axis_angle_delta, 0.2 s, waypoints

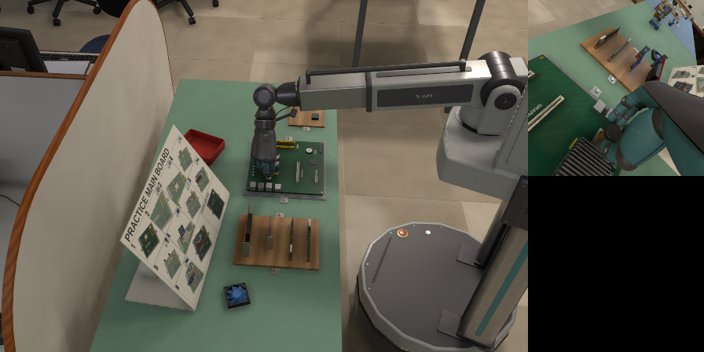R 603 306 68, 7 -12 -99, -41 90 -13, 28, tips 15 26 122, 23 69 123, 6 69 123, -8 32 78, -18 32 70. Base. Camera 96 1384 1228, 31 -63 -71, -90 -44 0

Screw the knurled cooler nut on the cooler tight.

position: 0.0 0.0 0.1; rotation: 0.00 0.02 1.00 27.5; gripper: 2.8; thumb: 0.0 0.0 0.0; middle: 0.0 0.0 0.0; ring: 0.0 0.0 0.0; little: 0.1 0.0 0.0
base: 0.0 0.0 0.0
